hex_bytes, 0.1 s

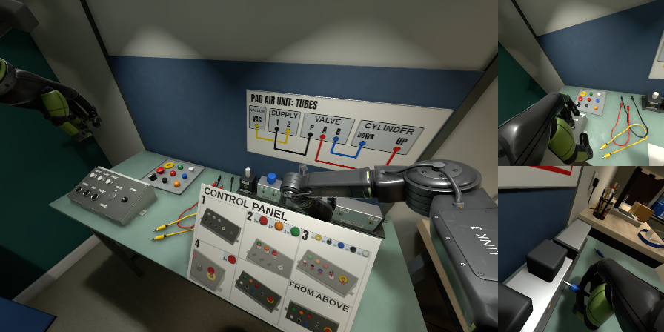R 254 535 386, 10 97 23, 93 -1 -37, 1, tips 18 34 107, 18 57 109, 6 45 63, -10 43 55, -22 42 51. L -335 162 334, 28 95 9, 34 -1 -94, 21, tips 17 -22 106, 17 -72 107, 6 -44 74, -10 -40 66, -21 -39 59. Base. Head 0 37. Camera 575, 0 60 80, 100 0 0

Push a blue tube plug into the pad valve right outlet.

81A8017FB800800800FFF800800800800800800800800800800800800800800800800800800800800800C7D800800800800800800800800800800800800800800800800800800800800
